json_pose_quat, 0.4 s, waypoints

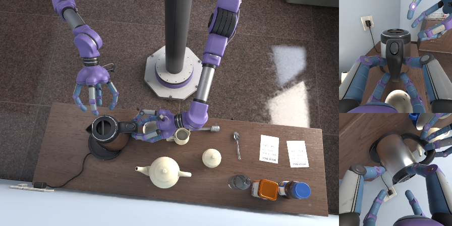R 619 -415 221, 77 -5 -64, 64 5 77, 89, tips 0 -53 178, 54 0 179, 0 56 178, -54 0 179. L 712 -257 146, 1 -95 -30, -71 -22 67, 53, tips 0 39 179, 39 -5 179, 2 -33 178, -30 1 177. Camera 978 -147 1232, -29 3 -96, 9 100 1
{"right": {"position": [0.619, -0.415, 0.221], "rotation": [0.321, 0.630, 0.650, 0.277], "gripper": 0.089, "thumb": [0.000, -0.053, 0.178], "index": [0.054, 0.000, 0.179], "middle": [0.000, 0.056, 0.178], "ring": [-0.054, 0.000, 0.179]}, "left": {"position": [0.712, -0.257, 0.146], "rotation": [0.545, 0.746, -0.305, 0.230], "gripper": 0.053, "thumb": [0.000, 0.039, 0.179], "index": [0.039, -0.005, 0.179], "middle": [0.002, -0.033, 0.178], "ring": [-0.030, 0.001, 0.177]}}

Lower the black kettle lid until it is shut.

{"right": {"position": [0.595, -0.386, 0.210], "rotation": [0.361, 0.595, 0.661, 0.280], "thumb": [0.000, -0.054, 0.178], "middle": [0.000, 0.055, 0.179]}, "left": {"position": [0.714, -0.247, 0.148], "rotation": [0.539, 0.750, -0.314, 0.221], "gripper": 0.120, "thumb": [0.000, 0.070, 0.179], "index": [0.071, 0.000, 0.179], "middle": [0.000, -0.070, 0.179], "ring": [-0.070, 0.000, 0.178]}}
